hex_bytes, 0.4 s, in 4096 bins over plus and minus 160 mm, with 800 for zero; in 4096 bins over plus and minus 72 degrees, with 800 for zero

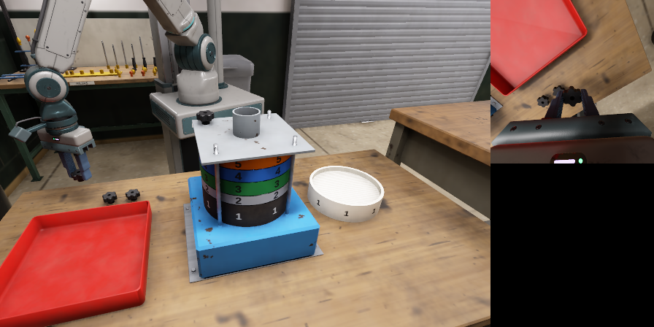R -420 356 568, 0 100 1, -96 0 28, 33. Base. Camera 461, 0 50 87, 100 -1 0

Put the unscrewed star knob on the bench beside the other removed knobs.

80286AB6D7FE7FC9B2C9D800800800
